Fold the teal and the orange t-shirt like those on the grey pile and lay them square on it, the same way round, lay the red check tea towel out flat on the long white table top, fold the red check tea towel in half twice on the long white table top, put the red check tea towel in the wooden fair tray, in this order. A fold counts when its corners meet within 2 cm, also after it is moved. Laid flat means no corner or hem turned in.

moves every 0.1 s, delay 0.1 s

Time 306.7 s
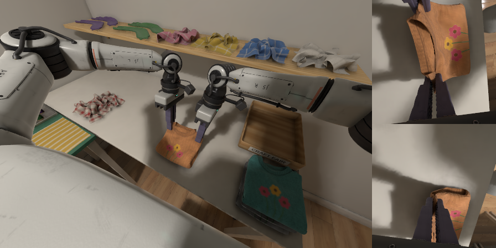C549 R510607318483598487454480413007e572531273 L480607334493598480452480415007e416527321 E524549

R495490492 L495490492
R498494495 L497494495500500500500
R500498498
hold
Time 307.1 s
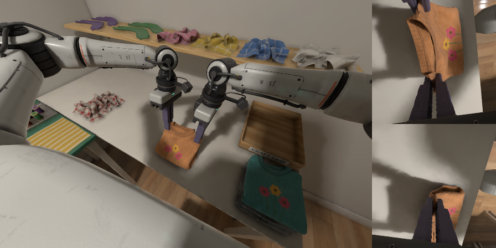C549 R508603315483598487454481413007e574527272 L478603331494598482452481414007e412525320 E524549

hold
hold
R499496498501500499500 L499496498
R499491495 L499491496501500500500
R499488494 L499488494
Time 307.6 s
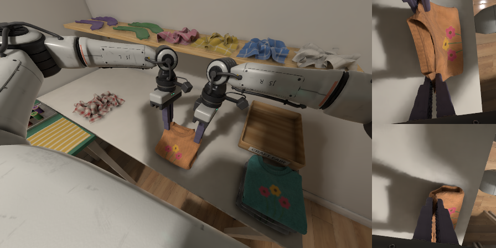C549 R508603315483598487454481413007e574527272 L478603331494598481452481414007e412525319 E524549

R499487493 L499487494
R498486493501500499500 L498486493501500500500
R498485492 L498485492501500499500
R499485491 L499484491
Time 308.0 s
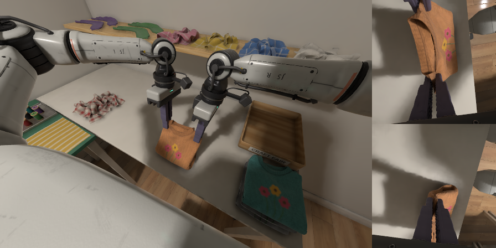C549 R507597312484598489454483413007e575523271 L477597328494598483452482414007e410523318 E524549

R500484491501500500500 L499484491501500500500
R499483490501500499500 L499484490501500500500
R499483490501500499500 L499483489501499499500
R500483489501500499500 L499483489
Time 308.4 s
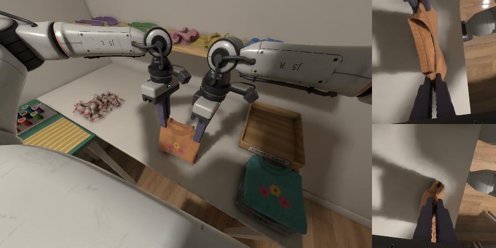C549 R507590308485598490454485413007e577518269 L477590324495599485452485414007e407520317 E524549

R501483489 L500483488501500500500e498490496
R504483487501499500500 L504483486e501488497
R509482485 L509482485501500500500
R515481484501499499500 L514481483
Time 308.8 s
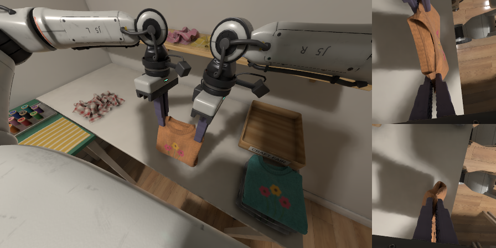C549 R508582303486599492454487412007e580513267 L477582319496599487452487413007e406516315 E524549

R520482483501498499500 L518482481500500499500
R523483482 L522483480501500499500
R525484481500498499500 L525484479
R526487480500498499500 L526487479
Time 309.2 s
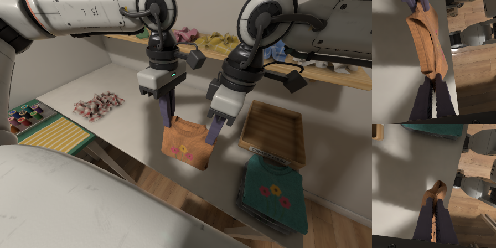C549 R516574295487599494456489411007e589508260 L485574311497599488452488413007e412511316 E524549

R526490481e523493479 L525490479501500499500
R526493483500498499500 L524493480
R525495483 L523496481500501499500
R525496483500498500500 L524497481
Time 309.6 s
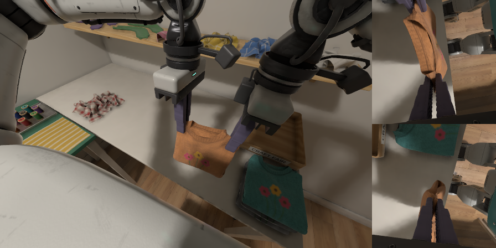C549 R527569287488599494458490410007e599506252 L496569302498599490452490413007e423505318 E524549

R526497483500498500500 L525496481
R526497483500498499500 L526496481
R526498484500498499500 L525498482501501500500
R526498485500498500500 L524498483
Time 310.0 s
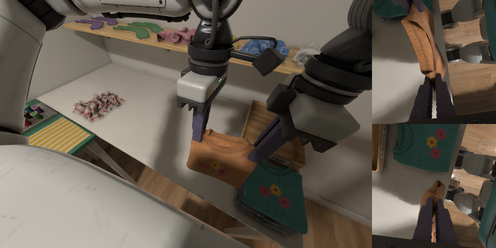C549 R538568280488599495461490409007e608507242 L507568293498599489451490413007e435502318 E524549

R525499485500498500500 L524499483
R523499485500498499500 L523499483500500499500
R522500486500498499500 L521500484e521490492
R520500487e512503476 L519500486500501499500e519486489
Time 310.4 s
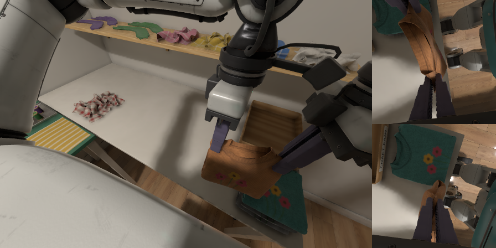C549 R549567273488599495463491407007e616510231 L517567286498600490451491413007e447499316 E524549

R519500487500499500500 L519500486501501499500e519486488
R518500488500498499500 L518501487e518488489
R517501489 L516501488e517490489
R516501490501499499500 L515501489e515491490
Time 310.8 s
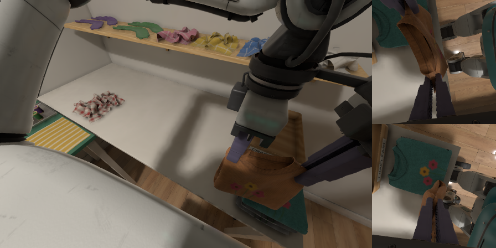C549 R557567268489599495465492407007e621512222 L526567280499600492450492414007e456493311 E524549

R515501490 L514501490e514493490
R513501491 L513501490500501499500e513495491
R512501492500499500500 L512501491e512496492
R511501493 L510501493e511496493
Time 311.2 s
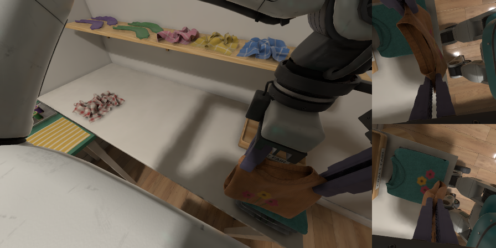C549 R564568263490599496466493406007e623515214 L532568275499600492449492414007e463490307 E524549

R509501494 L508501494
R505501497 L505500496501500500500
hold
L500500500
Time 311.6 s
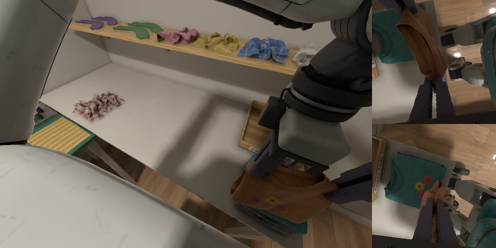C549 R568568261489599496467493406007e625517209 L535568272499600492449493414007e467489304 E524549

hold
hold
B500500497
B500500484
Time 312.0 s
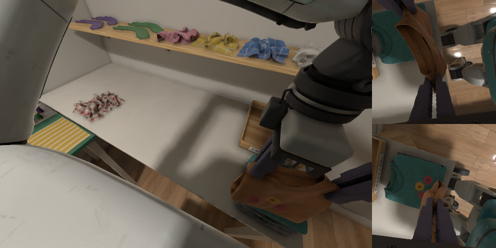C549 R568568261489599496467493406007e625517209 L536568272499600492449493414007e467489304 E524549

B500500467
R501500499 B500500454
L501500499500501500500 B500500453
B500500463
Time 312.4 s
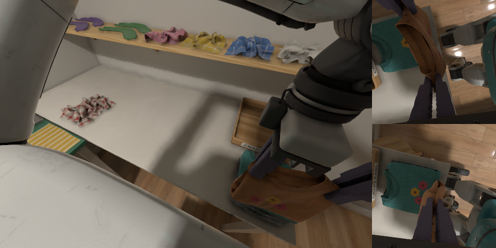C549 R568568261490599496467493406007e625516209 L536568272499600492449493414007e467489304 E524549

B500500481
L499500501
hold
L499500501
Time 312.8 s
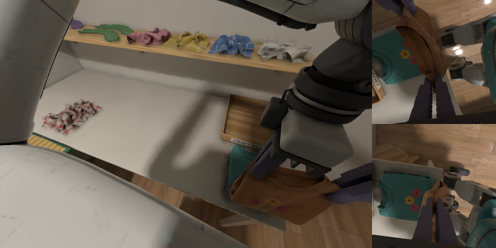C549 R568568261489599496467493406007e625517209 L536568272499600492449493414007e467489304 E524549

hold
hold
hold
hold
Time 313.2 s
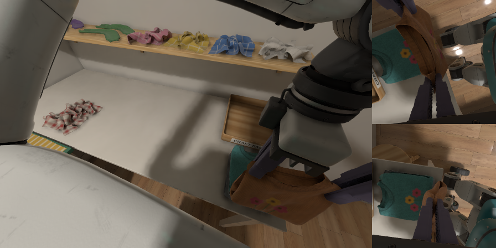C549 R568568261489599496467493406007e625517209 L535568272499600492449493414007e467489304 E524549

hold
hold
hold
hold
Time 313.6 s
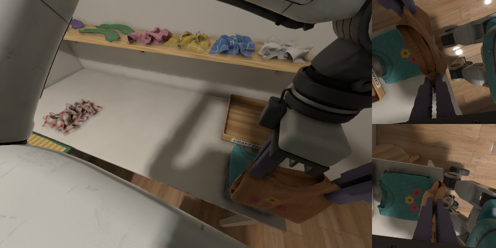C549 R568568261489599496467493406007e625517209 L535568272499600492449493414007e467489304 E524549

hold
hold
hold
hold
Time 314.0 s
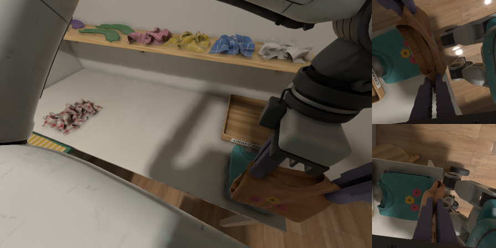C549 R568568261489599496467493406007e625517209 L535568272499600492449493414007e467489304 E524549

hold
hold
hold
hold
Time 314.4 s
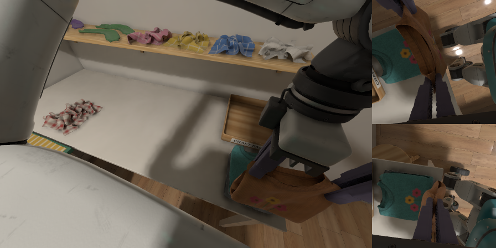C549 R568568261489599496467493406007e625517209 L535568272499600492449493414007e467489304 E524549

R500501500 L500501500
R500503501 L500503501500499500500
R501505502 L501505502500498500500e500498498
R501505502 L501505502500498500500e500496497
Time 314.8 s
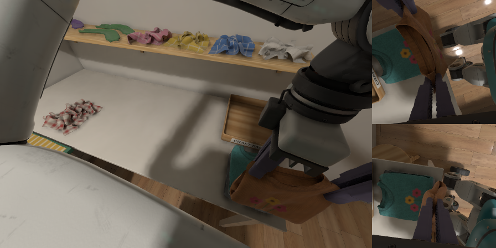C549 R568569261489599496467493406007e625517209 L536569272499600492449493414007e467489304 E524549

R501505503 L501505503500498500500e501497498
R502506504 L501506504500498500500e501499499
R502507506 L502507505500498500500e501501500
R502508507 L502508506500498500500e502503501
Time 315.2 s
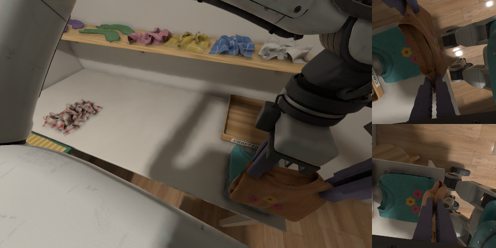C549 R568572262490599496467493406007e625518210 L536572274500600492452493413007e467488303 E524549

R503509508499500501500 L503509508499498501500e503501499
R505509510498500501500 L504510511497498501500e504499497
R505510513497500501500 L505510514497498501500e504499497
R505511515497499501500 L505510515497498501500e505501498
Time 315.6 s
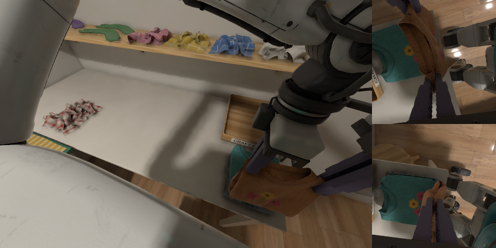C549 R570575266488599494467491406007e625519212 L537575277499599490455490411007e468488303 E524549

R506512516497499501500 L505511516497498501500
R506513516497500501500 L506513516497498502500
R506514516497500501500 L506515516497498502500
R506516516497500501500 L505516516497497501500
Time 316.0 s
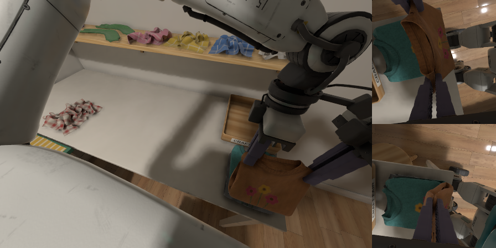C549 R572580273487598489468485406007e624521219 L540580284497599485458485410007e471491304 E524549

R506517516497500501500 L505516516497497501500
R505517516497500501500 L506517516497498501500
R505516515497499501500 L505517514497498501500
R505515513498499501500 L504516512497498502500
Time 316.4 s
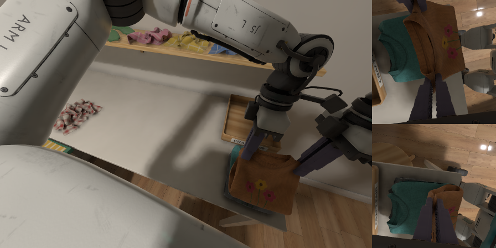C549 R574588280485597483468479407007e622524225 L542588291496598480462480410007e474499308 E524549

R504515511498500500500 L504514511
R504514510498500500500 L504513510498499501500
R503512508498500501500 L503512509498499501500
R502511508498500501500 L503512508498499501500
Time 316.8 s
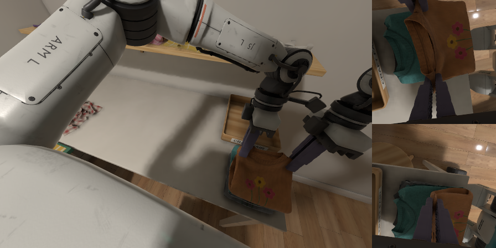C549 R576594285484597479469475408007e620527231 L544594296494597476464475410007e477506309 E524549

R502511507 L503511507498499501500
R502510506499500500500 L502510506499499501500
R502508505498500500500 L501508505499499501500
R502507503 L501507504499499501500
